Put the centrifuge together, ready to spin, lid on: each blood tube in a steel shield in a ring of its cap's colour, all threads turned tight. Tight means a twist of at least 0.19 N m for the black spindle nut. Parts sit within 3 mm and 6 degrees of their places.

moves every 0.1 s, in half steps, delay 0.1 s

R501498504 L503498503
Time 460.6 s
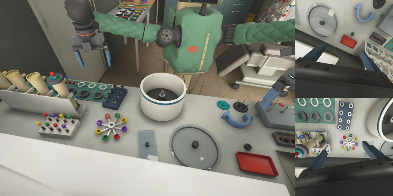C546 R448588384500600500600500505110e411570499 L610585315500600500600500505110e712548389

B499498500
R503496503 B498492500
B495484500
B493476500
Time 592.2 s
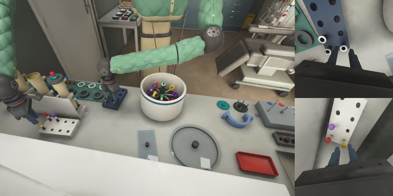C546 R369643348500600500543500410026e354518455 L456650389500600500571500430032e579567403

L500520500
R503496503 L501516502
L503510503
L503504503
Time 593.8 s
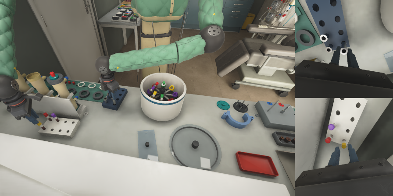C546 R369643348500600500543500410026e354518455 L456645389501600500571499430021e580566402

L569416507508506488500e538458476
L583414509510508487500e545456475
L586412509511510485500
L589412509513510484500
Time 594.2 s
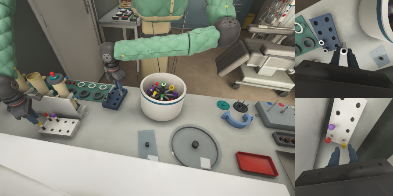C546 R369643348500600500543500410026e354518455 L470628390508600505568498426021e589556396

L590416511514510483500
L594424510514510483500
L606442511516510481500e553462489
L616468510516510481500e560468494
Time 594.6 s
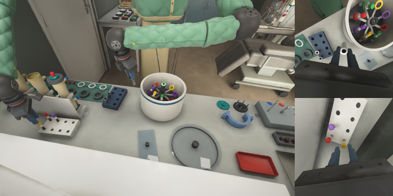C546 R369643348500600500543500410026e354518456 L489612392520597513562498421021e602547393

L620496509514510483500e560450491
L623516506514510483500e563454494
L622526505513508484500e562476503
L616536507514508486500e556480505
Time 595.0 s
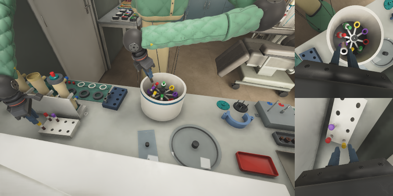C546 R369643348500600500543500410026e354518455 L512612393532592521556499417021e617538391

L610540510512508487500e545466501
L594544512511506488500e535484504
L573544515509504492500e526510509
L546536514
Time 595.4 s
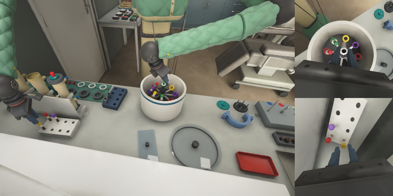C546 R369643348500600500543500410026e354518456 L533621395541587527552501415021e630533393

L523520509502502499500
L508508506
hold
hold
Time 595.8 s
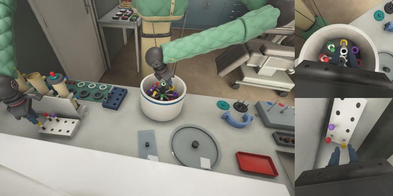C546 R369643348500600500543500410026e354518455 L538625396542586528551502414021e633535394

hold
L501500502498500501500
L503504500
R498500501 L505508503
R496504501 L508512506501502502500
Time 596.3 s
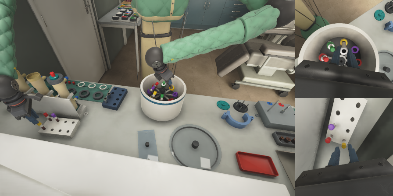C546 R369643348500600500543500410026e354518455 L538626396542587527551502414021e633536394

R498512501 L513522510507514505500
R501516502 L519532513512526508500
R503522503 L523540515515532511500
R500522503 L524542516516534513500
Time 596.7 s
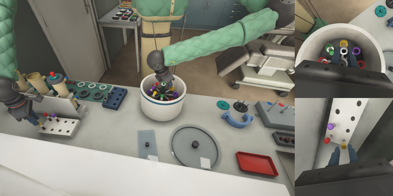C546 R368646348500600500543500410026e355519454 L540631398542587527543507410021e635538395

R501516504e519514466 L522534513513526510500
R503506503e515512474 L513520510507516505500
Re513510478 L505508506504508502500
hold
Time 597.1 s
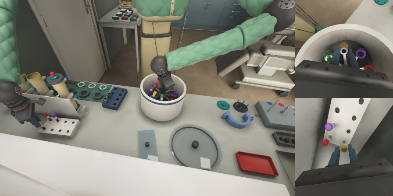C546 R368650348500600500543500410026e356520452 L544638400541587527524518405021e637542397

hold
R503496503500500500474 L503498503498500501511
hold
L504498502500500500500
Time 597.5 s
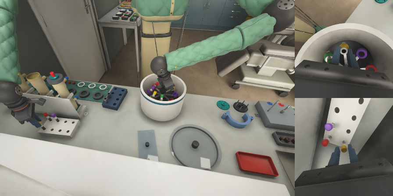C546 R368650348500600500543500410021e356520452 L544639400541587527523519405021e637542397

R501496502
L501496502
hold
R503494503
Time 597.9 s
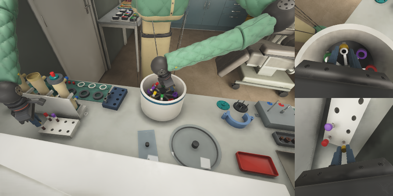C546 R368650348500600500543500410015e356520452 L544639400541587527524519405032e637542397

R503482503 L496488498
R503468503 L491474495
R501446502 L480452488e476474484
R507432502 L474436485e472470482
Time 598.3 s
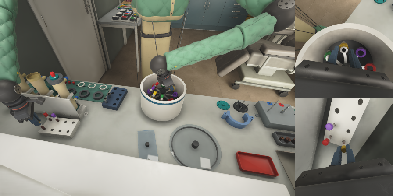C546 R368647348500600500543500410015e355519453 L543636399542587527524519405032e637541397

R529434507502500499500 L483434486495500504500e490470488
R562444511503502495500 L505442496493500511500e521476500
R589452516505502493500 L539448506489500517500e565472516
R608454516505504493500 L567450514485500523500e602468532
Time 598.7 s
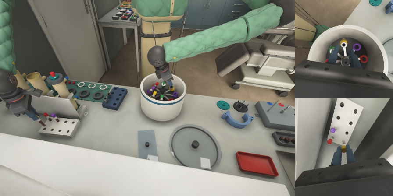C546 R374636349502600501543500410015e353515457 L539624397539589525523517404032e638534395

R617460522505504493500 L587454523482500528500e628466549
R617464524506504492500 L593454527480500530500e642472566
R611468527506504492500 L593452527479500531500e642476582
R611472530505504491500 L588456528480500530500e637478591
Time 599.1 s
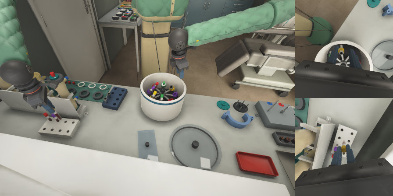C546 R397628353507600504540501409015e353513457 L555615400522597514520509403032e664526405

R609472531505504491500 L583458524483500527500e624474595
R611472532507504489500 L573462522488500520500
R614468533508504491500 L557468515492500512500
R609468534508504491500e519498463 L535480510497500505500
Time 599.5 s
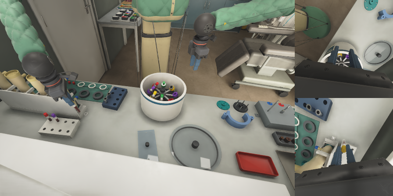C546 R422621360514599508537502407015e355512453 L573605405502600501519500402032e694520428

R609466534508504491500 L517490504
R611464535507504489500
R610466538508504491500
R610462538508504491500
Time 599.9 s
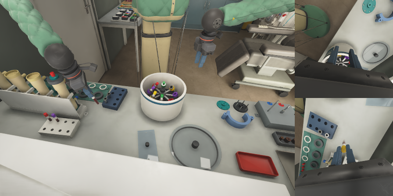C546 R442616365519597512535505407015e357512449 L577604406500600500519500402032e696519431

R613462538508504491500e528502453
R612464537507504489500e531500450
R612468537507504489500e534502448
R613470538508504491500 L503498503
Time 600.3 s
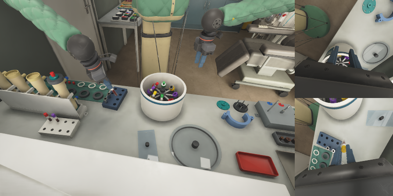C546 R467608373527595517533507406015e362512440 L577604406500600500519500402032e697519431

R612478537506504492500
R615482537506504492500
R613492538508502491500e549516438
R613500538508502491500
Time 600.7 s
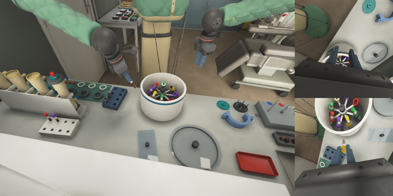C546 R490604380533592521530510405015e370514429 L577604406500600500519500402032e696519431

R615510537506504492500
R613518535506504492500
R608526535505504493500e571540438
R605534535505502493500e570540441
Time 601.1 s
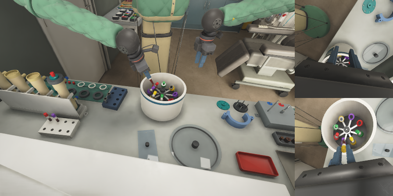C546 R513607387538589525529514405015e382520417 L577604406500600500519500402032e696519431

R597538531505502493500e571540445
R584540529503502495500
R556530521502502496500
R536520514
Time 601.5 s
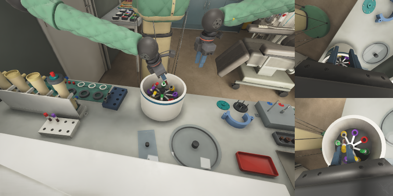C546 R530615392542587527528516405015e392526410 L577604406500600500519500402032e696519431

R514508507
R504500505
hold
hold
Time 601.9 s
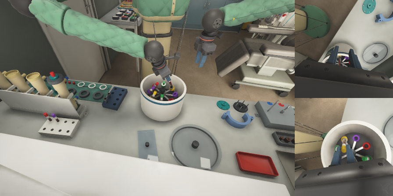C546 R535618394543586527528516405015e396529407 L577604406500600500519500402032e697519431

R498498501
hold
R498500501 L498498501
R496500501 L497498503
L497498503
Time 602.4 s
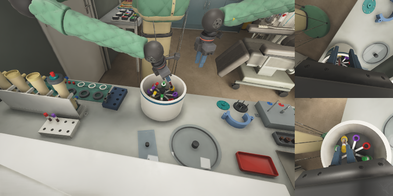C546 R535618394543586527528516405015e396529408 L577604406500600500519500402032e696519431

hold
hold
R497502503
R497506503
R501512504
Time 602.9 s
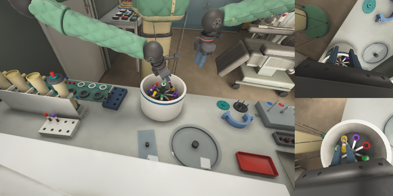C546 R535618394543586527528516405015e396529408 L577604406500600500519500402032e696519430

R506518508
R513530512
R520540515
R524548519e534530484
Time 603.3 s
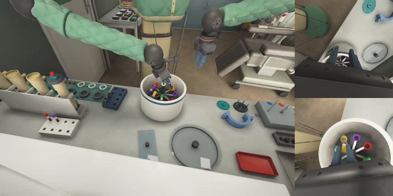C546 R536623395543586527528516405015e397532407 L577604406500600500519500402032e696519430

R528556521
R528552521
R524544519
R519534516
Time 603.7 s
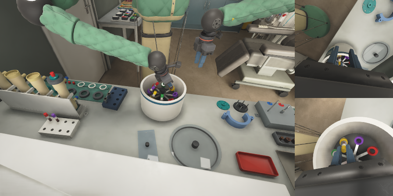C546 R541632398543586527528516405015e403538405 L576604406500600500519500402032e696520430

R513524512
R509520511
R507518512
R504508507
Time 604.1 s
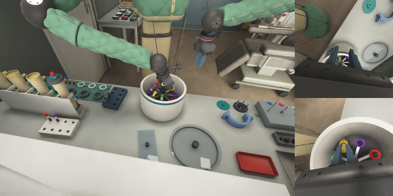C546 R542634398543586527528515405015e404539405 L576604406500600500519500402032e696520430

R500500506500500500511
R500498506
R500498506
hold
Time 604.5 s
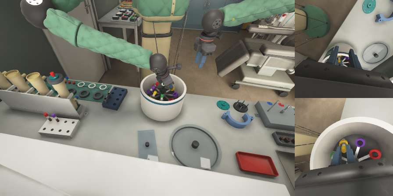C546 R542634398543586527528515405025e403539405 L577604406500600500519500402032e696520430

R497492503 L495498504
R490482498 L488500502
R482470491 L477504501
R467454486503504503500 L459506501500498500500
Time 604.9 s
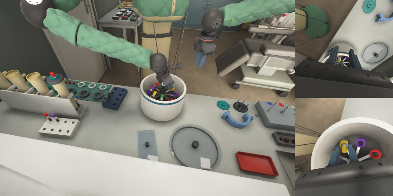C546 R541633398543586527528515405026e402538406 L576604406500600500519500402032e696520430

R449444480504508507500e466462513 L439510502500496500500
R420448473506516510500e450452524 L419514503500494500500
R399462473507522512500e437454537 L408518502500492500500
R389474470510526515500 L402518501500492500500
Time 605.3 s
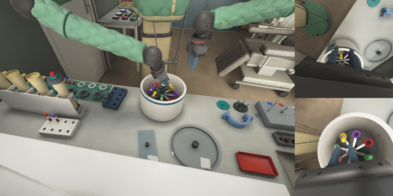C546 R531623394541587526522519404026e394530409 L565607406500600500522500402032e686524421

R385480469510528518500 L402518501500492500500
R385488469510530518500 L405518502500492500500e406532444
R385494469508532519500 L405516502498492501500e407526448
R388500469510532521500 L406512500498492501500
